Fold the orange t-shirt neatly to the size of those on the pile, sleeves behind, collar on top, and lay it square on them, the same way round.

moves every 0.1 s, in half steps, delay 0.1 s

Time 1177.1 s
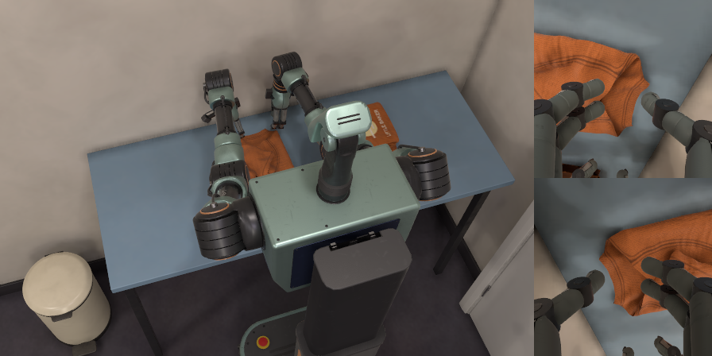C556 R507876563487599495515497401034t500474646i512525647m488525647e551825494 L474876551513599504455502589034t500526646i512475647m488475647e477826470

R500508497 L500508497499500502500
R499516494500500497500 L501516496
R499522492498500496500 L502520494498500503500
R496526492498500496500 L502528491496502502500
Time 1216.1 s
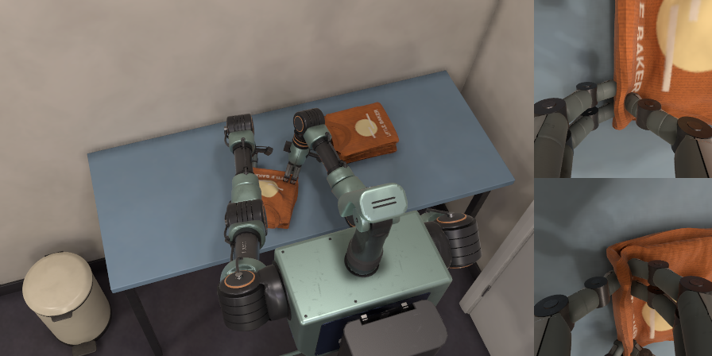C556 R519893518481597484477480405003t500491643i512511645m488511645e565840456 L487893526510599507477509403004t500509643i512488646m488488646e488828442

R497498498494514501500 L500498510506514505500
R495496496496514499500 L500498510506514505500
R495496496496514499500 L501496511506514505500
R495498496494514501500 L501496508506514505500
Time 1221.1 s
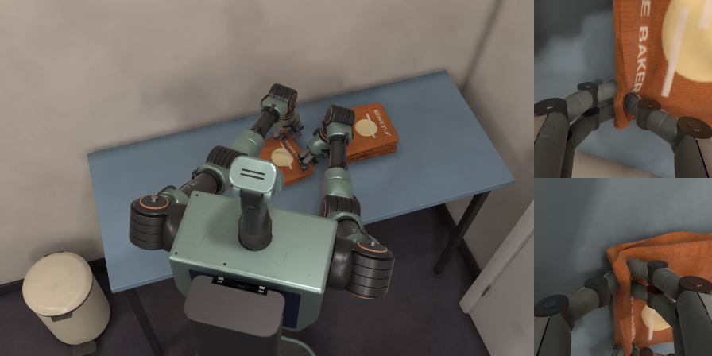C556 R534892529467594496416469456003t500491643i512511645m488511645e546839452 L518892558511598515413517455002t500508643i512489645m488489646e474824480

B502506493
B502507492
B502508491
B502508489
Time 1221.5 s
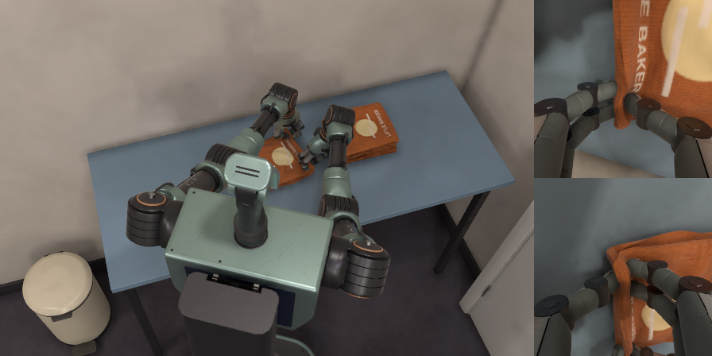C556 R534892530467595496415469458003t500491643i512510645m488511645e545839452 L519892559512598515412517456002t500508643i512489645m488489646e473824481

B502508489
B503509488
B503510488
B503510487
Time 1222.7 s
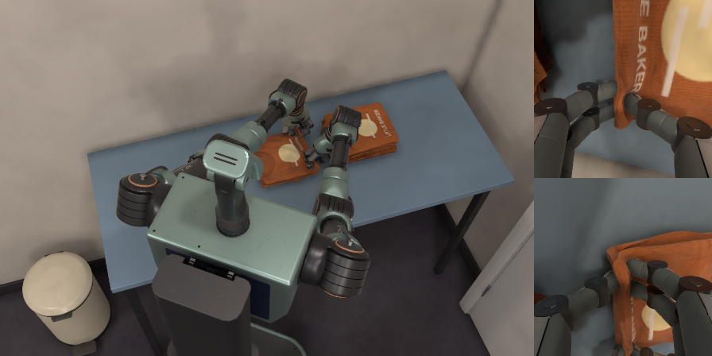C556 R538893531467594500411469467003t500491643i512510645m488511645e541839452 L527892561513598513408517466002t500508643i512489645m488489646e473824489

B502509489
B503508489
B502507490
B502507491
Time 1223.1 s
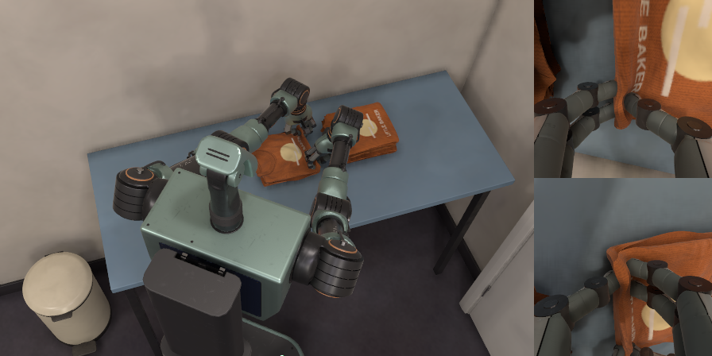C556 R540892531467595501410469470003t500491643i512510645m488511645e540839452 L529892562514598513406517469002t500508643i512489645m488489646e472824491

B502506492
B502505494
B501504495
B500504496
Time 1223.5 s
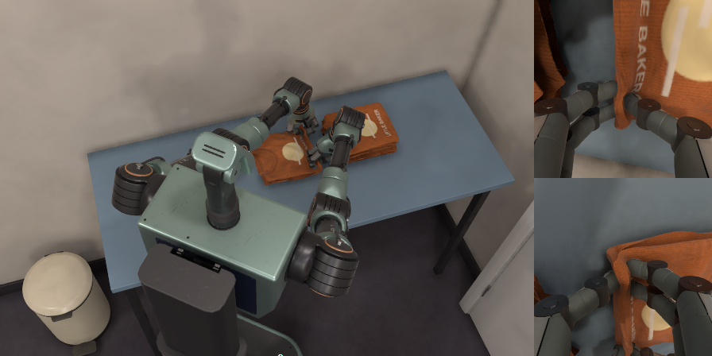C556 R541892531467595502409469473003t500491643i512510645m488511645e539839453 L531892562514598513406517471002t500508643i512489645m488489646e473824493

B500503497
hold
hold
B501500499
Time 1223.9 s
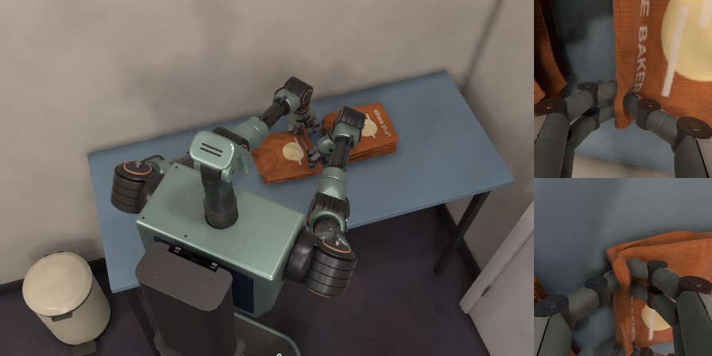C556 R541892531467595502409469473003t500491643i512510645m488511645e538839453 L531892562514598512405517472002t500508643i512489645m488489646e472824494

B501502498
B501503496
B501504495
B501504495
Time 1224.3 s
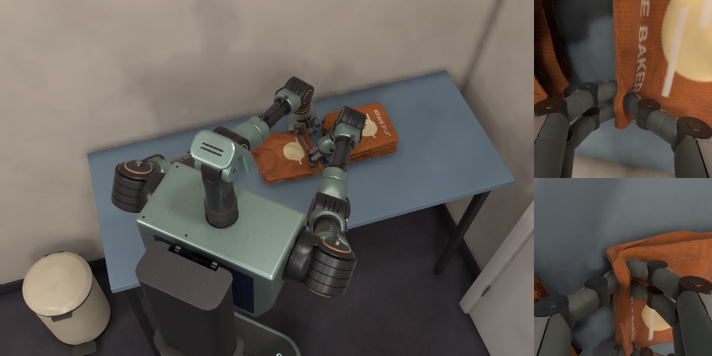C556 R541893531467594502409469474003t500491643i512510645m488511645e538839453 L532892562514598512405517473002t500508643i512489645m488489646e473824494

B501505495
B501505494
B501505493
B501504494
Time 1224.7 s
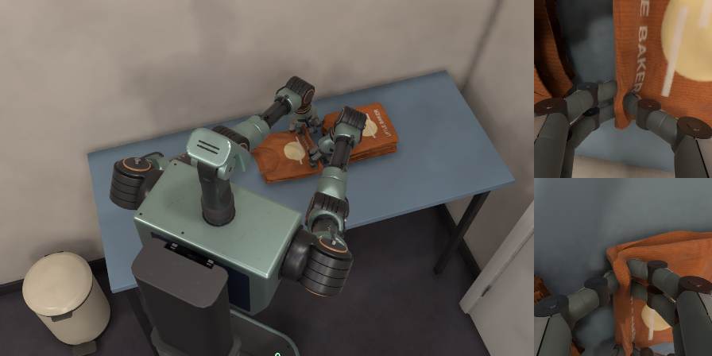C556 R542892531467595503408469475003t500491643i512510645m488511645e538839453 L533892563514598512405517474002t500508643i512489645m488489646e472824496

Rt500519490 B501504495
B501503496
B501503496
hold
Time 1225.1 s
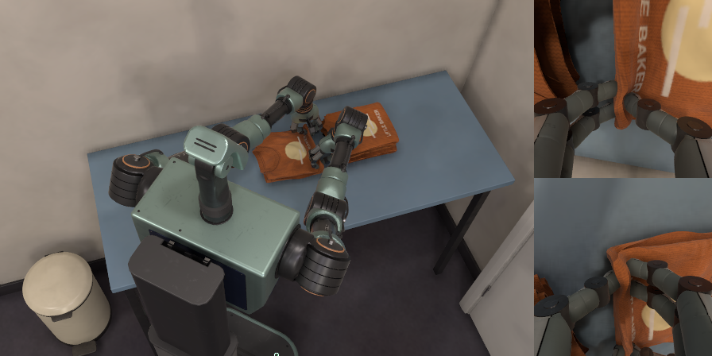C556 R543893531467595503408469477003t500491643i512510645m488511645e537839453 L534892563515598512404517476002t500508643i512489645m488489646e473824497

hold
Rt500515493i500487495m500488495
Rt500509496i500492497m500492497
Rt500508497i500493498m500493498
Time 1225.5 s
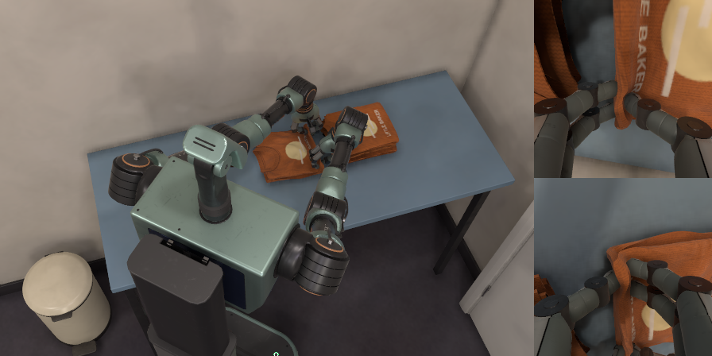C556 R543893531468595504408469477003t500491643i512510645m488511645e537839453 L534892563515598512404517476002t500508643i512489645m488489646e473824497

Rt500509496i500492497
Rt500510496m500492497
Rt500511495i500491496m500491496
Ri500490496
Rm500490496
Rt500512494
Ri500489496
R500494497t500513494m500489496 L497494498
R500484497e503482502 L497484498e502480504
R498468499t500514493i500488495e503464502 L498468496e500462503
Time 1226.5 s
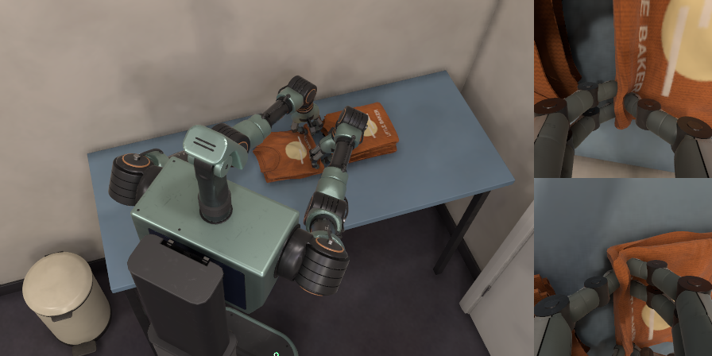C556 R543892531468595503408469477003t500490644i512511646m488511646e537839453 L534892563515598512404517476002t500508643i512489645m488489646e473824497

R498452499t500515493m500488495e503452502 L496450495e500452503
R498444496i500487495e503450502 L496442495i500515493e500452500
R498446496t500516492m500487494e503452502 L495444496e500452503
R498452496e503452502 L497452498e501450506
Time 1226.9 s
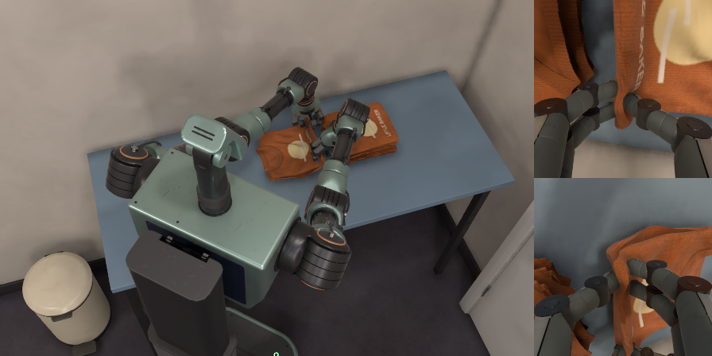C556 R543882531468595504408469477003t500490644i512510646m488511646e537831453 L535882563515598512404517476002t500508643i512489645m488489646e473816496

R500456497i500486494e503452502 L497458498e501450506
R500460497t500517492e505454504 L497458498e501450506
R500466497t500517491m500486494e505454504 L495464496e501448506
R498482496t500518491i500485494e505466504 L496480495e499460507
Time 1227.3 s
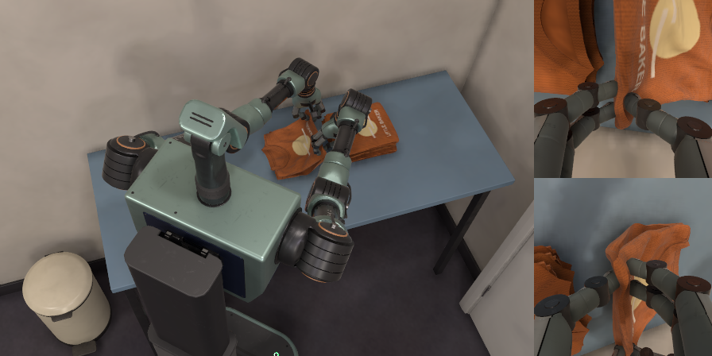C556 R543873531468595503408469477003t500491644i512510646m488511646e537822453 L535873563515598512404517476002t500508643i512489645m488489646e473807496

Ri500485493m500485493
R500498497t500519490i500484493
Rm500484493
hold
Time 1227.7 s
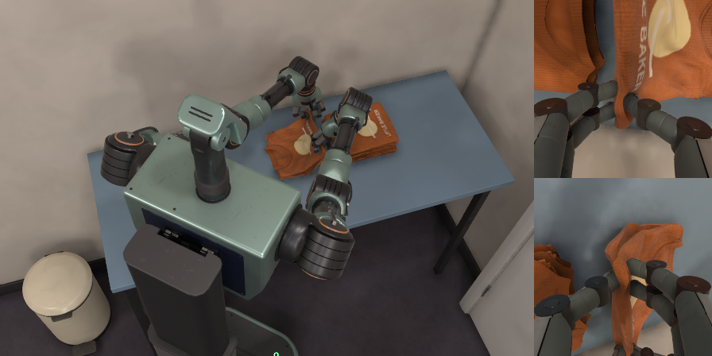C556 R543872531468595503408469477003t500491644i512510646m488511646e537818453 L535872563515598512404517476002t500508643i512489645m488489646e473803497

Rt500520489
Ri500483492
Rm500483492
Rt500521489
B505495500
B514485501
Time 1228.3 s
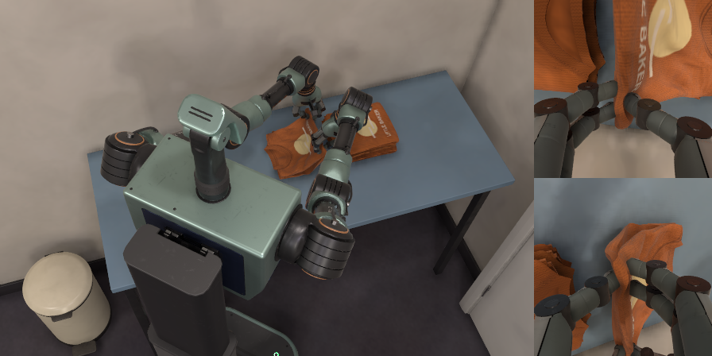C556 R543872531468595503408469477003t500491644i512510646m488510646e537818453 L535872563515598512404517476002t500508643i512489645m488489646e473803497

B525473503
B533465503
B538460503
B539459503
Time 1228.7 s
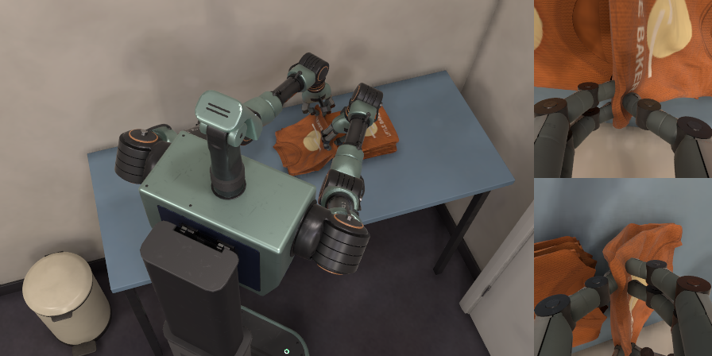C556 R554872535468595503408469477003t500491644i512510646m488510646e550818457 L545871566515598512405518476002t500508643i512489645m488489646e485802501

B534464503
B526472503
B515483502
hold
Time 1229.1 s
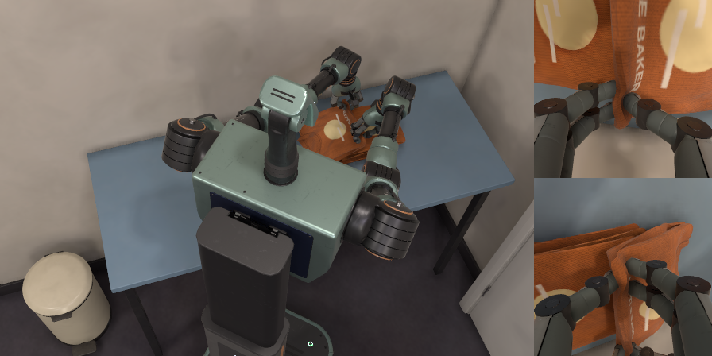C556 R575873542467594503408468476003t500491644i512510646m488510646e569818463 L567873574514598512405516475002t500508643i512489645m488489646e504803506

hold
hold
hold
hold
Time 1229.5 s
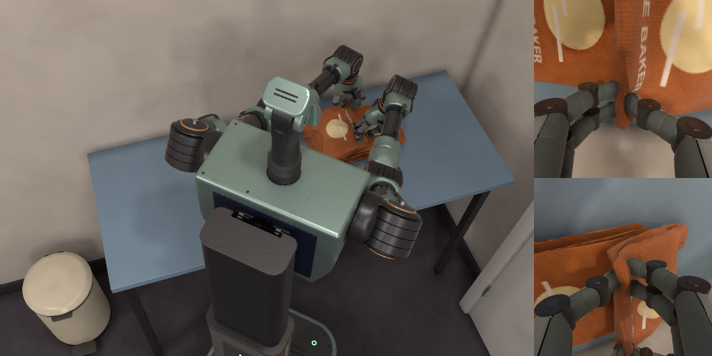C556 R575872542468595503408469476003t500491644i512510646m488510646e571819464 L566871573515598512405517475002t500508643i512489645m488489646e506804506

hold
hold
hold
L494496495
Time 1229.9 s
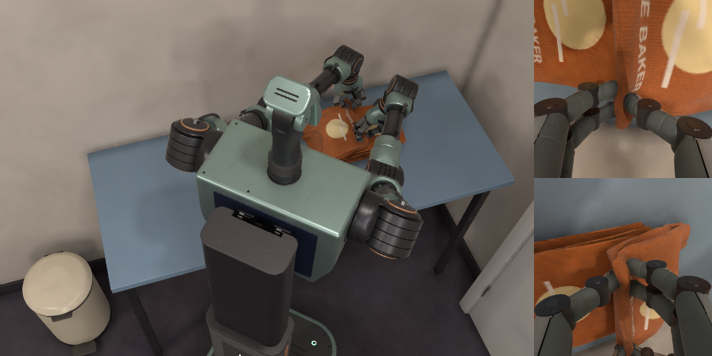C556 R576872543467594503408469476003t500491644i512510646m488510646e571818464 L567872574514598512405517475002t500508643i512489645m488489646e506803507

hold
hold
hold
hold
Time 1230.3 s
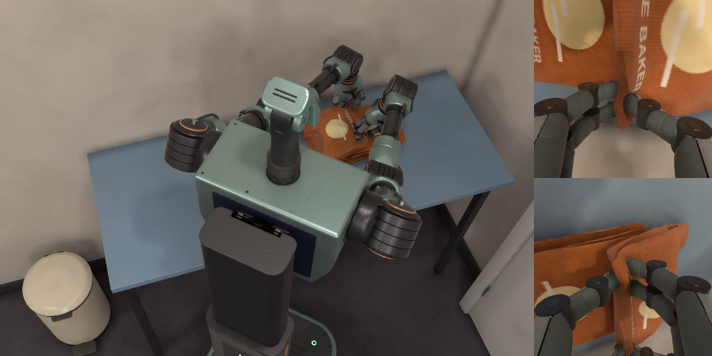C556 R576872542468595503408469476003t500491644i512510646m488510646e571818464 L567872574515598512405517475002t500508643i512489645m488489646e506803507

B504494501
B512483504
B522470508
B528461510
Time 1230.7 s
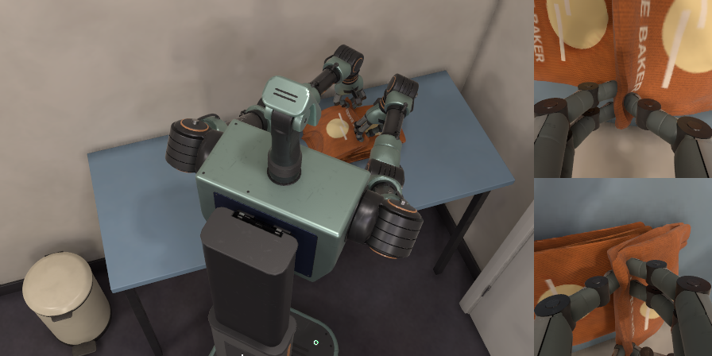C556 R577871543468595503408470475003t500491644i512510646m488510646e574818465 L568871574515598512405518474002t500508643i512489645m488489646e509803507

B530457510
B528461509
B521471507
B511485504
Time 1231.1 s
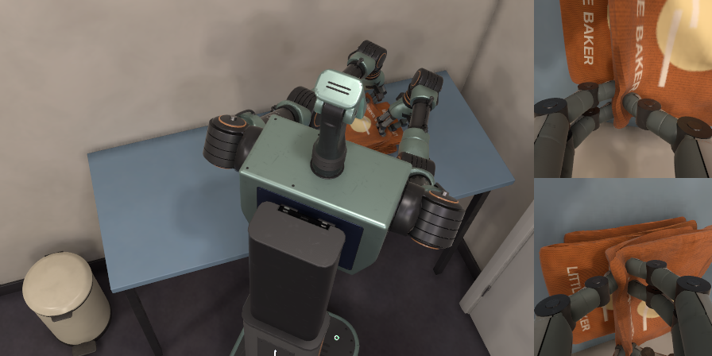C556 R597873549467594502409469473003t500491644i512510646m488510646e594818470 L587872580514598512406517472002t500508643i512489645m488489646e527803511

hold
hold
hold
hold
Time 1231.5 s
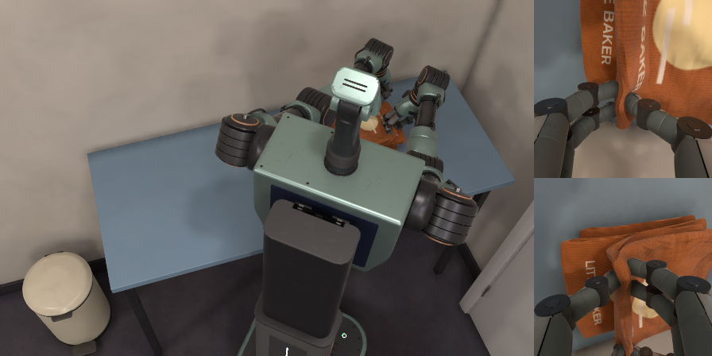C556 R598872550467595502409469472003t500491644i512510646m488510646e597819471 L588872581514598513406517471002t500508643i512489645m488489646e531804511

hold
hold
hold
L494494495
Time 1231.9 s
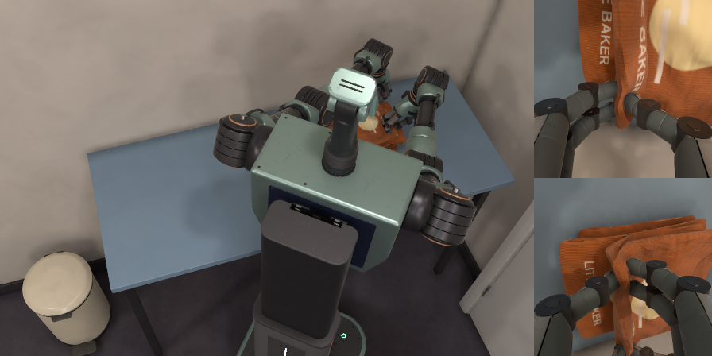C556 R599872550467594502409469472003t500491644i512510646m488510646e597818472 L589872581514598513406517471002t500508643i512489645m488489646e531803512

hold
hold
hold
hold
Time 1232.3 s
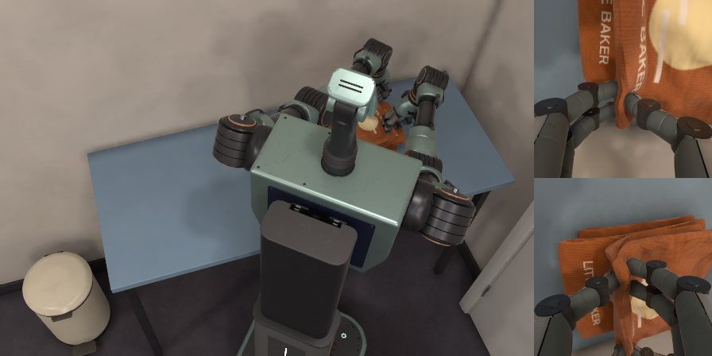C556 R599872550467595502409469472003t500491644i512510646m488510646e597818472 L589872581514598513406517471002t500508643i512489645m488489646e531803512

hold
hold
B501499500
B505494499
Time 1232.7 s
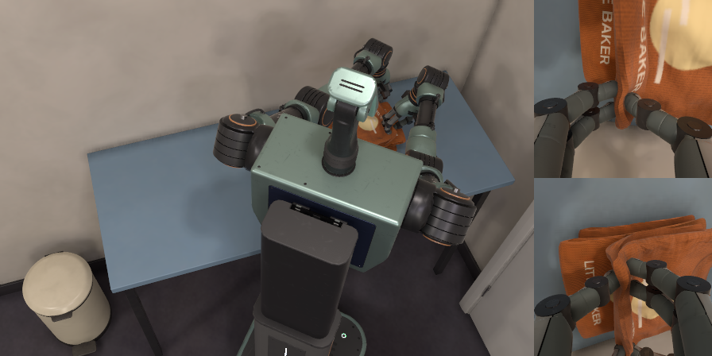C556 R599872550467595502409469472003t500491644i512510646m488510646e597818472 L589872581514598513406517471002t500508643i512489645m488489646e531803512

B511487497
B512486497
hold
hold
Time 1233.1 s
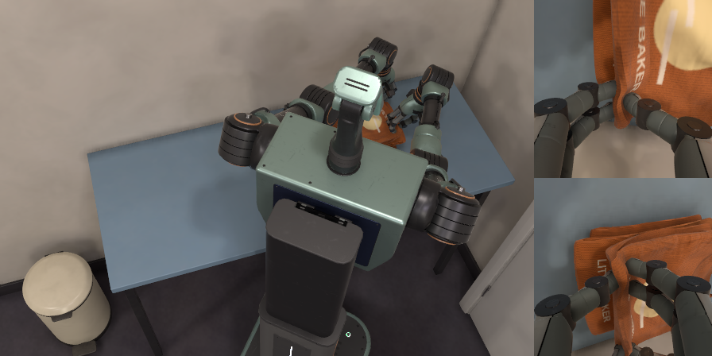C556 R604872551468595502409469473003t500491644i512510646m488510646e603818473 L594872582514598513406517471002t500508643i512489645m488489646e536803513

hold
hold
hold
hold
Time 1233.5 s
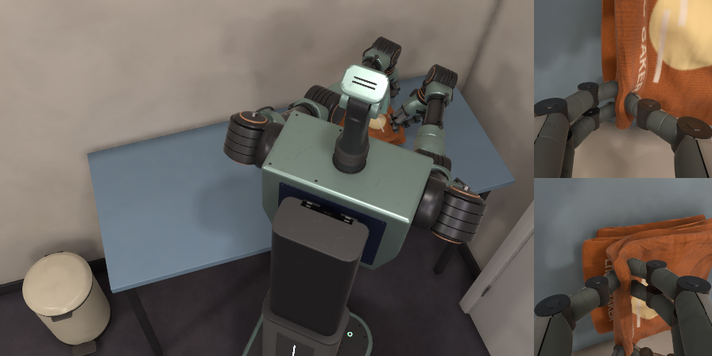C556 R604871551468595502409469473003t500491644i512510646m488510646e603819473 L595871582514598513406517472002t500508643i512489645m488489646e537804513

hold
hold
hold
hold
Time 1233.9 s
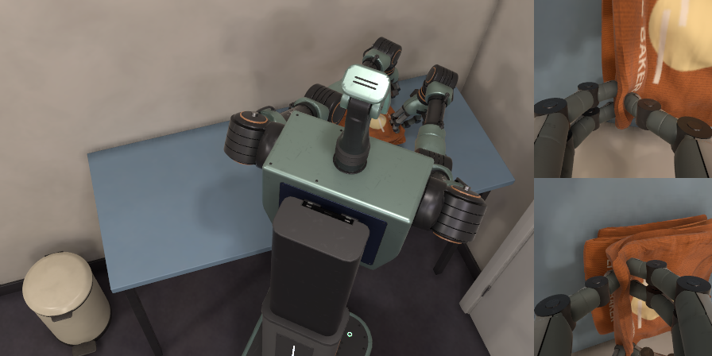C556 R606872552467594502409469473003t500491644i512510646m488510646e603818473 L596872583514598512406517472002t500508643i512489645m488489646e537803513

hold
hold
hold
hold
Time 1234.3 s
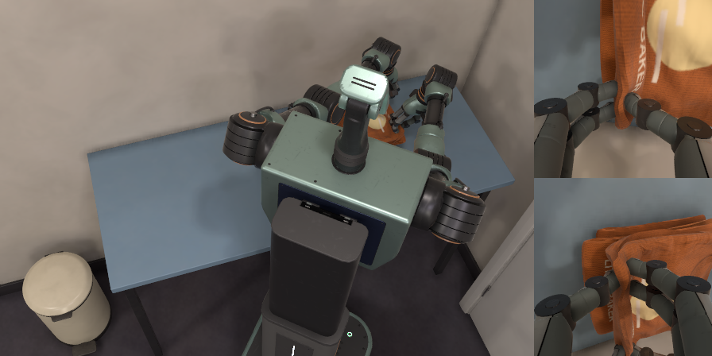C556 R605872551467595502409469473003t500491644i512510646m488510646e603818473 L595872582514598513406517472002t500508643i512489645m488489646e537803513

R500498497
R500504497e505502504 L495504496e501500506
R500518497e505516504 L495518496e501514506
R500530497e503528502 L497530498e501526506
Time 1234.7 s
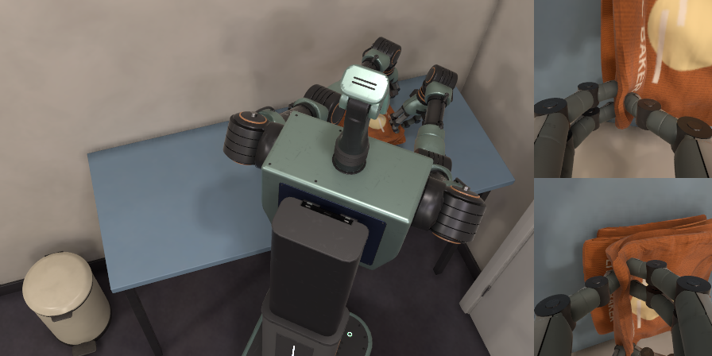C556 R605873551467595502409469473003t500491644i512510646m488510646e603819473 L595872582514598513406517472002t500508643i512489645m488489646e537804513

R500530497e503530502 L498530496e502526504
R500518497e503518502 L498518496e500516503
hold
L495500496
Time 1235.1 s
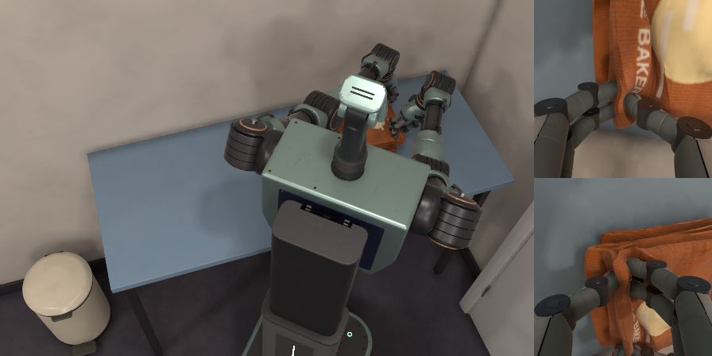C556 R605878552467595502409469473003t500491644i512510646m488510646e603825473 L595878582514598513406517472002t500508643i512489645m488489646e537810513

R497500498
hold
hold
R500498497 L497500498
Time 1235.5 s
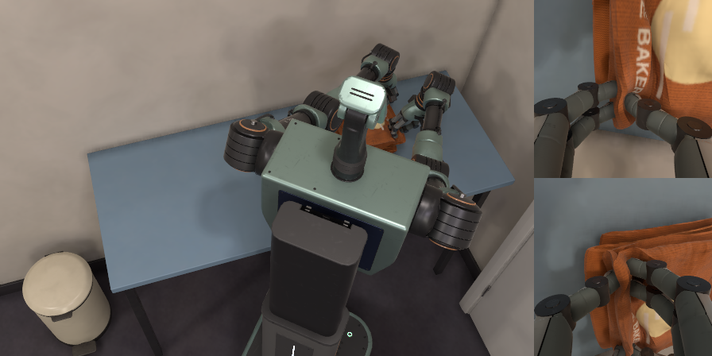C556 R605879551467595502409469473003t500491644i512510646m488510646e603825473 L595878582514598513406517472002t500508643i512489645m488489646e537809514

R500496497501498498500 L500498497501500498500
R504494498502500497500 L500496497501500496500
R504492498 L502496497501500496500
R504492498500502497500 L503494500501502496500
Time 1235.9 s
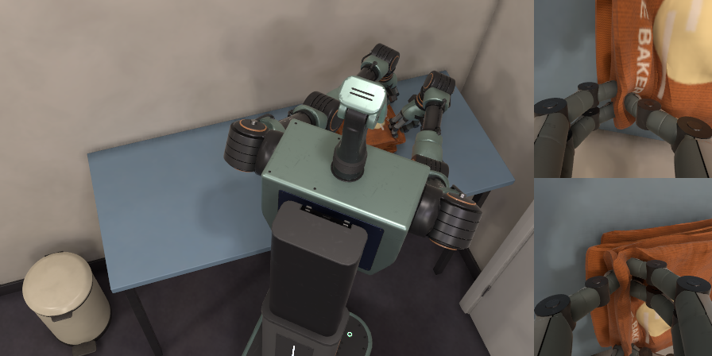C556 R606878552468595503409470472003t500491644i512510646m488510646e603825473 L596878583516598513406519472002t500508643i512489645m488489646e537810513

R506492499501502496500 L506492499501502496500
R506492499501502496500 L504492498501502496500
R504492498t500521488 L504492498502502494500
R503492500500500497500 L504494498
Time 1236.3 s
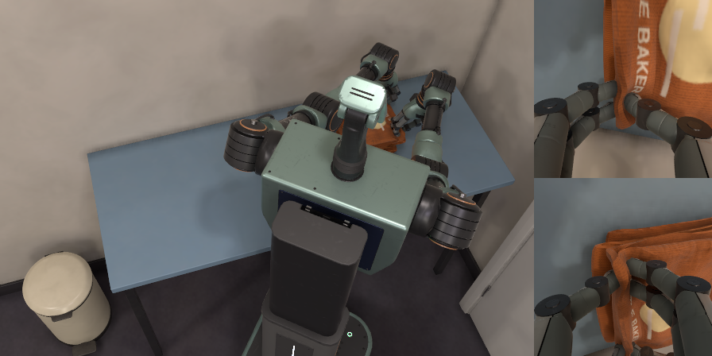C556 R607877552471596503408473473003t500491644i512510646m488510646e603825473 L597877583519597513406522473002t500508643i512489645m488489646e536811513

R503494500 L501494498
R501496498501500498500 L501494498501500498500
L498498496
hold
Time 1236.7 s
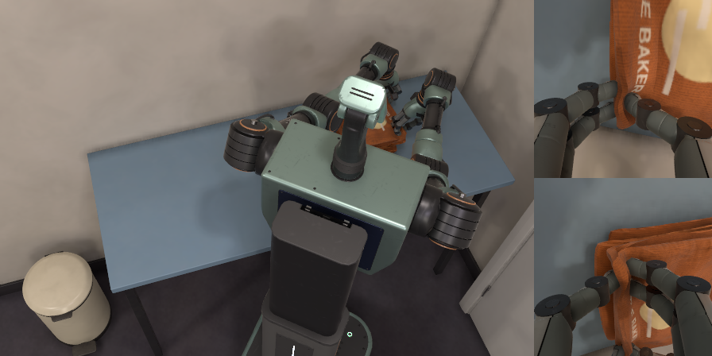C556 R608876552472596503407474473003t500491644i512510646m488510646e603825473 L598876583521597514407524473002t500508643i512489645m488489646e536811513

hold
hold
R501498498 L500496497501500498500t500482491
R504498498500502497500t500514493i500488495m500488495 L504494498t500488494i500510496m500511495
R506498499t500500499i500500499m500500499 L504494498502500497500t500501500i500500499m500500499
